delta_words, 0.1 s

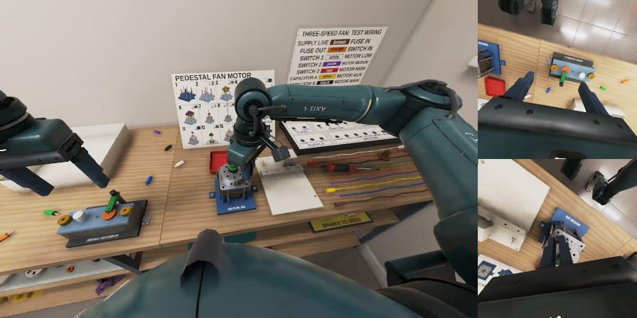R 24 336 281, 1 100 1, -57 1 -82, 8. L -307 242 175, 1 100 1, -99 1 -17, 88. Base. Head -10 45. Camera 473, 0 71 71, 100 0 0

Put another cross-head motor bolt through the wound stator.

R down 2 close 2 B500500500 E500500
